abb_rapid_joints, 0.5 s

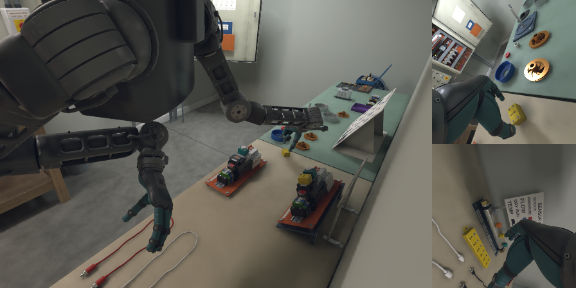R joints -60 12 -50 132 -85 -105 52, 34 -193 213, -34 -61 -72, 89 -45 -4, 96, tips 15 -12 123, 21 106 124, 4 106 125, -13 107 122. L joints 16 13 23 62 -32 -93 82, 390 570 57, -24 -11 -96, 37 -93 1, 38, tips 15 -10 124, 15 -83 126, 6 -43 74, -10 -40 66. Torso joints 598. Base. Camera 284 -536 687, -19 84 -51, 97 24 2
T_ROB_R: MoveAbsJ [-59.6,12.5,-50.4,132.1,-85.3,-105.1,52.1], vmax, fine, tool0;
T_ROB_R: g_MoveTo 96.0;
T_ROB_R: Set_thumb [15.0,-12.1,123.1];
T_ROB_R: Set_index [21.1,105.7,124.2];
T_ROB_R: Set_middle [4.0,106.4,125.3];
T_ROB_R: Set_ring [-12.5,106.7,121.6];
T_ROB_L: MoveAbsJ [16.4,13.2,22.6,61.7,-32.1,-93.2,81.9], vmax, fine, tool0;
T_ROB_L: g_MoveTo 38.3;
T_ROB_L: Set_thumb [14.8,-10.0,124.4];
T_ROB_L: Set_index [15.3,-83.1,125.8];
T_ROB_L: Set_middle [6.2,-43.5,74.2];
T_ROB_L: Set_ring [-9.8,-40.0,65.9];
Set_torso [598.1];
Set_base [0.0,0.0,0.0];

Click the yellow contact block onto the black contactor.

T_ROB_R: Set_thumb [14.9,-12.0,123.1];
T_ROB_R: Set_index [21.1,105.6,124.3];
T_ROB_R: Set_ring [-12.6,106.7,121.6];
T_ROB_L: MoveAbsJ [17.1,13.1,22.0,56.8,-32.7,-89.3,84.6], vmax, fine, tool0;
T_ROB_L: g_MoveTo 38.4;
T_ROB_L: Set_thumb [14.9,-9.7,124.4];
T_ROB_L: Set_middle [6.2,-43.5,73.6];
T_ROB_L: Set_ring [-9.8,-40.1,65.8];
Set_base [0.1,0.0,0.0];
